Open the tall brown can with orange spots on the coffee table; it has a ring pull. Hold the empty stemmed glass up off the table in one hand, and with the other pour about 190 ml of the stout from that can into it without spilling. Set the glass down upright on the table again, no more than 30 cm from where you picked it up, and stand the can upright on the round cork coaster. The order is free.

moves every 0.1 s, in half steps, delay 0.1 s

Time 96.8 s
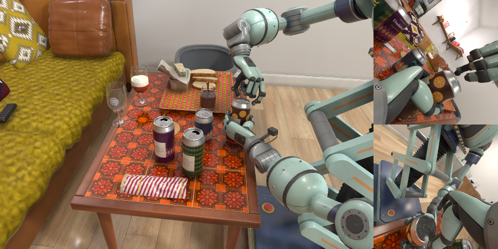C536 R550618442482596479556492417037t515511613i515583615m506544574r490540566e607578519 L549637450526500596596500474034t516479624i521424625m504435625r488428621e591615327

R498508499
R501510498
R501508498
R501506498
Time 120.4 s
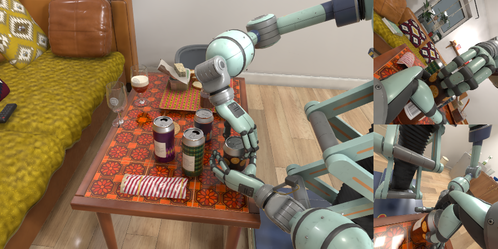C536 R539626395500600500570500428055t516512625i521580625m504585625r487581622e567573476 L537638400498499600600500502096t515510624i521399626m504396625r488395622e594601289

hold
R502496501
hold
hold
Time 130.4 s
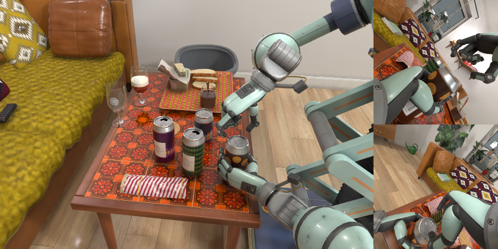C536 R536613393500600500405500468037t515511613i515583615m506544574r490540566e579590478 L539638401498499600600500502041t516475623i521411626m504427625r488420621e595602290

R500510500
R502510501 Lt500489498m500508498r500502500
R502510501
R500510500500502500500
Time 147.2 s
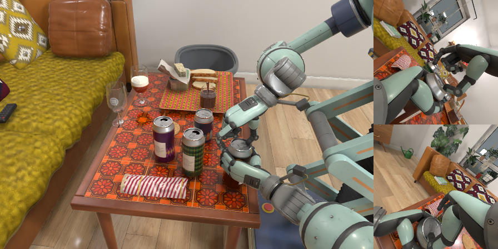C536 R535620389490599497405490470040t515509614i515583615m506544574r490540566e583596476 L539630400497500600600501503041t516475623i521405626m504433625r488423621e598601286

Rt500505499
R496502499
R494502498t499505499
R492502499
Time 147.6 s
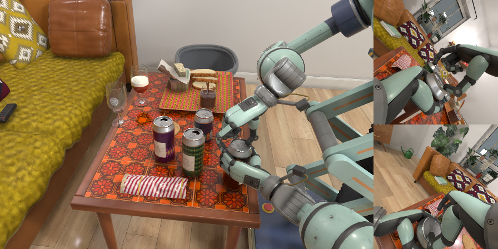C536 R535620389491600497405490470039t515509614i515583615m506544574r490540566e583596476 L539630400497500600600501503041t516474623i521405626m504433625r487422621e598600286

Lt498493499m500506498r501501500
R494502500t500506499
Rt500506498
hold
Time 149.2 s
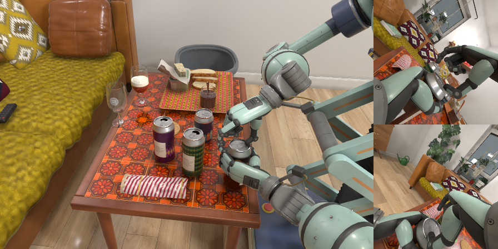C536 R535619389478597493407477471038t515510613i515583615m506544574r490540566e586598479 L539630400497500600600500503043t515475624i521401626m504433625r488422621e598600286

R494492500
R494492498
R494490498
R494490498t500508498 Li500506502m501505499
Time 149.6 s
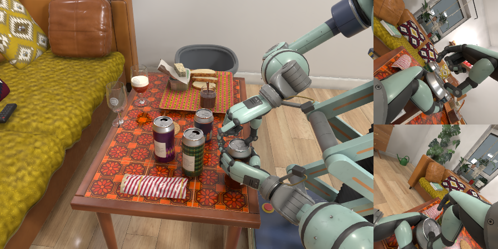C536 R534618389478597493407477471038t515510613i515583615m506544574r490540566e586598479 L539630400497500600600500503042t515475624i521402626m504433625r488422621e598600286

hold
Rt500509498 Li501506501m500504499
hold
hold
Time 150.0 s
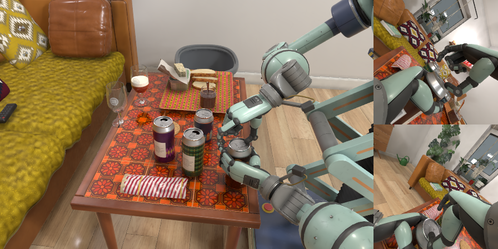C536 R534618389478597493407477471038t515510613i515583615m506544574r490540566e586598478 L539630400497500600600500503042t515475624i521402626m504434625r488422621e598600286

R496494501 Li501506501
R494492500t500509498
R494490500
R494488498
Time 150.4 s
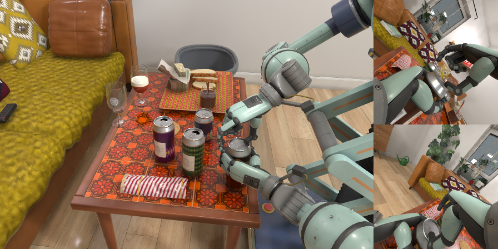C536 R534618389478597493407477471038t515510613i515583615m506544574r490540566e586598478 L539630400497500600600500503041t515475624i521404626m504434625r488422621e598600286

R494488498t500510498
R494486498
R496486501t500510497
hold
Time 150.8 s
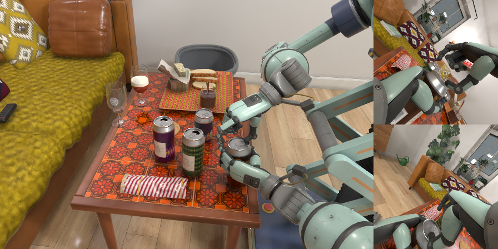C536 R534617389478597493407477471038t515510614i515583615m506544574r490540566e585597478 L539630400497500600600500503041t515475624i521403625m504434625r488422621e598600286

hold
R496490499t500510497
hold
hold
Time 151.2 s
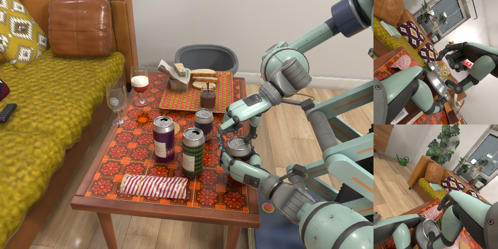C536 R534617389478597493407477471038t515510614i515583615m506544574r490540566e585597478 L539630400497500600600500503041t516475624i521403625m504434625r488422621e598600286

R494488498
R494486498
R494484498
R494482498
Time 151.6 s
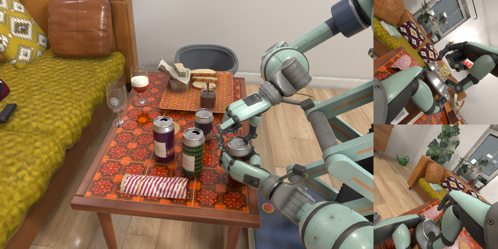C536 R534616389478597493407477471038t515510614i515583615m506544574r490540566e585597478 L539630400497500600600500503041t516475624i521403625m504434625r488422621e598600286

R494480498t500510496
hold
R496482499 Lt495492498i501505502m500501500
R496484499
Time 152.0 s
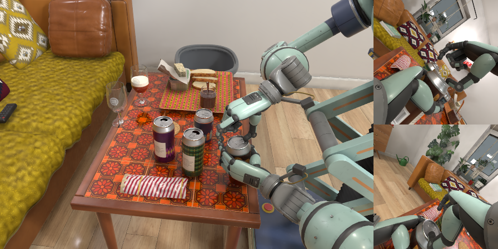C536 R533615389478597493407477471037t515511614i515583615m506544574r490540566e585597478 L539629400497500600600501503042t517475624i521402625m504435624r488422621e598600286

hold
hold
R496482499 L508504503499500504500
R494480498 L508504503497500508500
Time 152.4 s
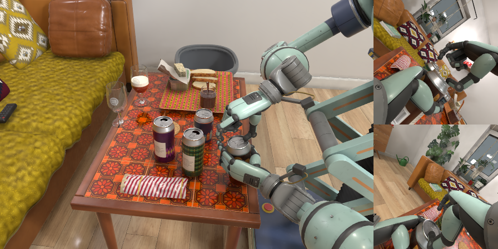C536 R533615389477597493407476471037t515511613i515583615m506544574r490540566e585597478 L539629400497500600600501503044t516475624i522399625m504435625r488422621e598600286

R494478498499500502500 L506506500497498509500
R494478498 L506506500497498509500
R494476498t500509496 L508506501497500509500
R495476496 L508508503497500508500
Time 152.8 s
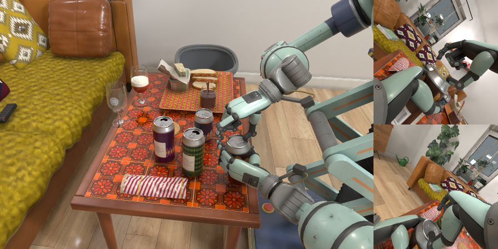C536 R533614389477597493407476471037t515511613i515583615m506544574r490540566e584597478 L538629400497502600600506503044t516476624i522399625m504435625r488422621e598600286

L508508503498500506500
Rt499500500 Lt499491499i499508502m501501500
R502498501t500493503 L500494500501498503500t504492499i499505501m501503499
Rt500492503 L502496501
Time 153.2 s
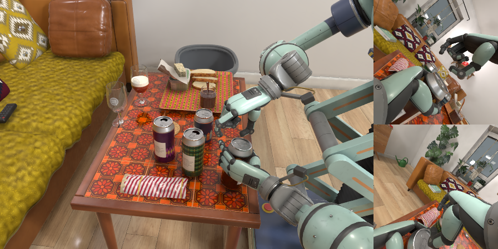C536 R532612388477597493408475471032t515516611i515583615m506544574r490540566e583596477 L539630400497503600600509503043t510477623i522404627m504434625r488422621e597601286

Lt505490499i499504501
hold
R506502502501500498500
R509506503501500496500 L503496499500500500500m500501500
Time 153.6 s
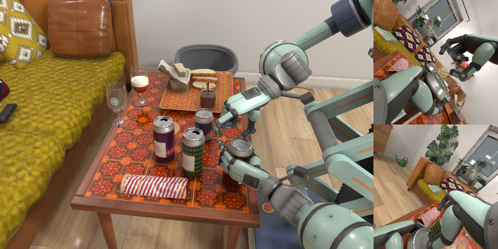C536 R532612389477597493407476471037t515511613i515583615m506544574r490540566e583596477 L539630400497503600600509503043t513477624i521403626m504435624r488422621e598601286

R513510505503500492500 L504498499501500498500
R515512505503500491500 L504498501499500496500t504490498
R517512506503500491500e497494503 L504498501499500496500
R517512506503500491500 L502498501501500496500
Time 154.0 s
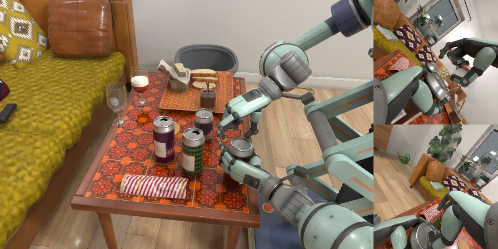C536 R535614390483598494406482471037t515511613i515583615m506544574r490540566e583596477 L539631400497502600600507503043t513477623i521403626m504435625r488422621e598601286

R513510505503500491500 L503498499501500496500
R510508501
R506504500501500496500
hold
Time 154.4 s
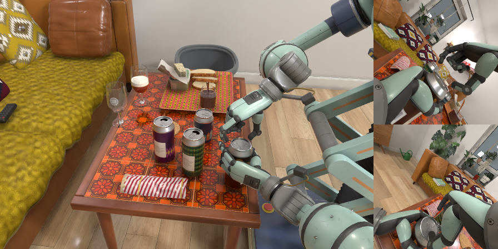C536 R537617391488599496405487470037t515511613i515583615m506544574r490540566e583596478 L539631400497501600600505503043t514476623i521403626m504435625r488422621e598601286

L502498501
hold
hold
R503500499 L502498501t504491499
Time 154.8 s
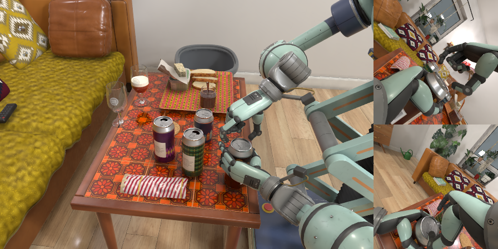C536 R537617391489599496405488470037t515511613i515583615m506544574r490540566e583596478 L539631400497501600600505503043t514476623i521403626m504435625r488422621e598601286

R501504498501500498500 L502502501
R501508498501500496500
R498508499502500494500
R498508499
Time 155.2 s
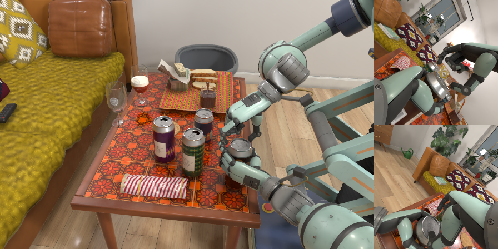C536 R537618390491600497405490470037t515511613i515583615m506544574r490540566e583596477 L539631400497501600600505503043t516477623i521403626m504435625r488422621e598601287

R501506498501500496500
hold
hold
hold
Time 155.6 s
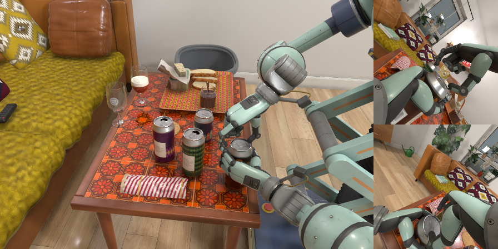C536 R537620390493600498405493470037t515511613i515583615m506544574r490540566e583596477 L539631400497501600600505503043t517477623i521403626m504435625r488422621e598601287

R500500500 Lt500490499m500500501
R500504500
R502506501
R502506501
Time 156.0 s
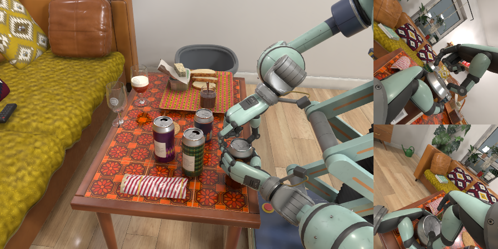C536 R537620390493600498405493470037t515511613i515583615m506544574r490540566e583596477 L539631400497502600600505503044t516477624i521403626m504435626r488422621e598601287

R502498501 L502498501
hold
R503498499
hold
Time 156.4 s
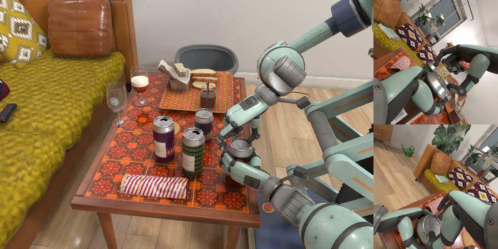C536 R537620390493600498405493470037t515511613i515583615m506544574r490540566e583596477 L539631400497502600600505503044t516477624i521403626m504434626r488422621e598601287

hold
hold
hold
hold
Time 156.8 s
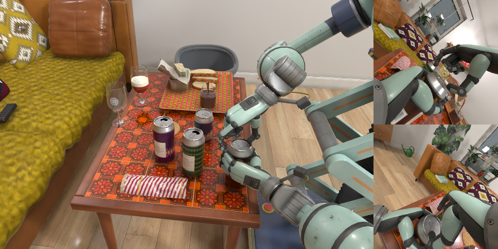C536 R537620390493600498405493470037t515511613i515583615m506544574r490540566e583596477 L539631400497502600600505503044t516477624i521403626m504434626r488422621e598601286

R503502499
R501502498
R496504499
R494502498t500499501
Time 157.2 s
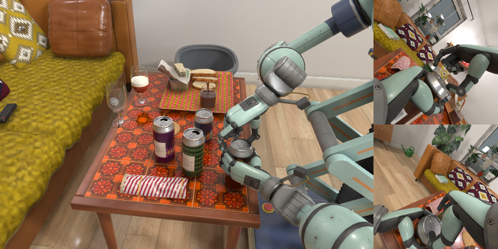C536 R536621390493600498405493470037t515511613i515583615m506544574r490540566e583596476 L539631400497502600600505503044t516477624i521403626m504434626r488422621e598601286

R494502498
R494502498
R494502498
R492502499
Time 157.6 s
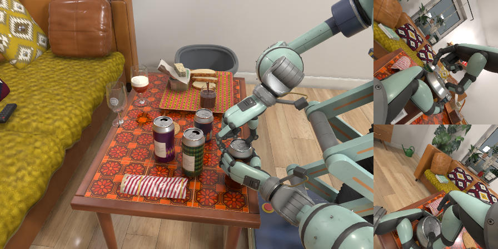C536 R535621390494600498405493470039t515509613i515583615m506544574r490540566e583596476 L539631400497502600600505503044t516477624i521403626m504434626r488422621e598601286

R492502499t501501500
Rt501502500
R496504499t501503500 Lt499490498i500505501m500501499
hold
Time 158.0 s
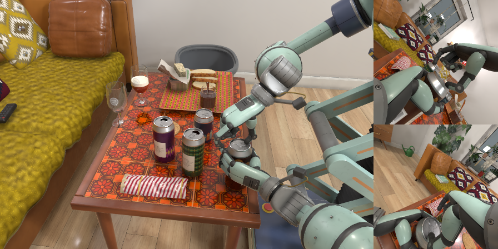C536 R534620389494600498405494470040t515509614i515583615m506544574r490540566e582596475 L539631400497501600600505503044t516477624i521402626m504434626r488422621e598601286

Rt501504500
hold
Rt501504499
R496502501t501505499
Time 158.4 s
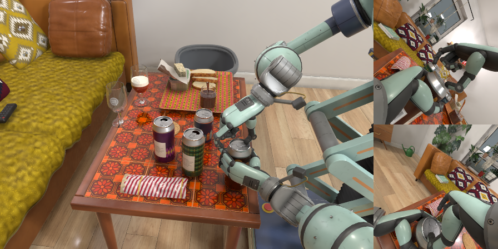C536 R534620389494600498405494470039t515509614i515583615m506544574r490540566e582595475 L539631400497501600600505503043t516475623i521401626m504434625r488422621e598601286

R494502500
R492502499t501505499
R494500498500500506500
R496498499498500512500t500506499 Lt499493499i501506501m500502499
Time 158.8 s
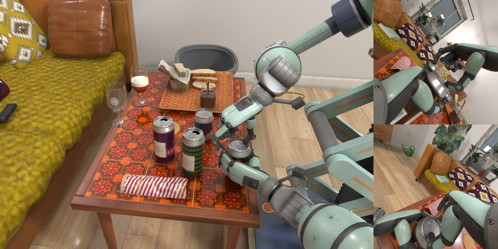C536 R533620389494600498405494470039t515509614i515583615m506544574r490540566e582595475 L539631399497501600600504503043t516475623i521400626m504434625r488422621e597601286

R498498499495502515500
R497498501494502517500t500507498
R497498501493500519500
R498500499494500517500
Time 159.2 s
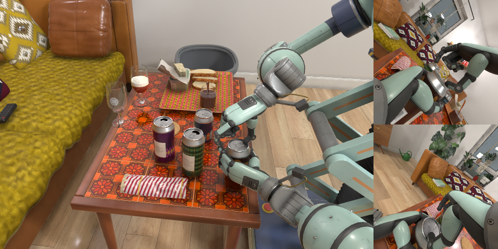C536 R533619389483598495406482470039t515509614i515583615m506544574r490540566e585597478 L538631399497501600600504503042t516474623i521401625m504433625r488422621e597601286

R498500499495500513500t500507498
hold
hold
hold
